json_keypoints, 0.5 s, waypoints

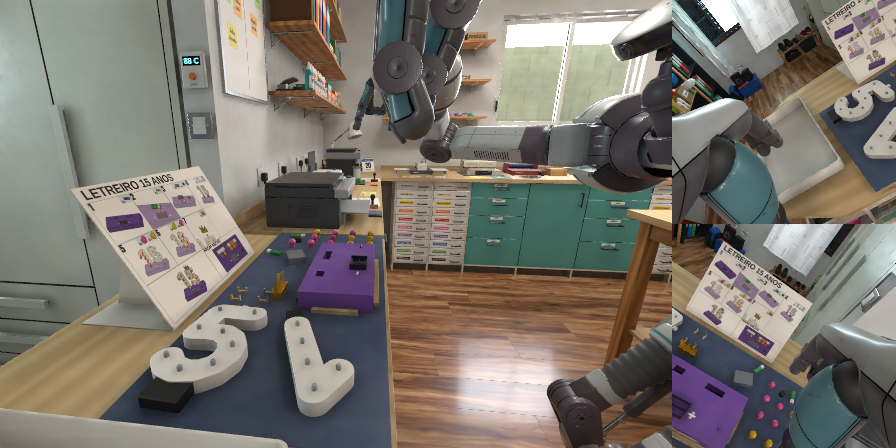R 667 -141 379, 0 0 -100, 100 0 0, 85, tips 21 -14 152, 22 129 153, 8 55 98. L 596 546 369, 0 0 -100, -100 0 0, 119, tips 21 14 152, 30 -130 154, 6 -130 154. Base. Camera 683 716 354, 12 -96 -27, -99 -13 0
{"right": {"points": [666.3, -140.5, 498.6, 614.0, -140.6, 378.4, 719.5, -140.5, 378.8], "thumb": [21.4, -13.8, 151.8], "index": [21.8, 129.3, 152.6], "middle": [8.1, 54.7, 97.8]}, "left": {"points": [596.0, 546.0, 489.1, 526.8, 546.2, 369.0, 665.8, 546.2, 369.3], "thumb": [21.4, 13.5, 151.9], "index": [29.9, -129.6, 153.6], "middle": [5.8, -130.1, 154.5]}, "base": [0.0, 0.0, 0.000]}

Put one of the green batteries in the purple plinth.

{"right": {"points": [706.4, -156.1, 456.4, 664.7, -163.2, 336.3, 749.5, -162.3, 336.8], "thumb": [21.6, -0.7, 153.4], "index": [21.8, 109.3, 154.4], "middle": [8.7, 54.5, 92.8]}, "left": {"points": [595.9, 546.0, 489.3, 526.7, 546.2, 369.1, 665.7, 546.2, 369.5]}, "base": [0.1, -0.2, 0.000]}
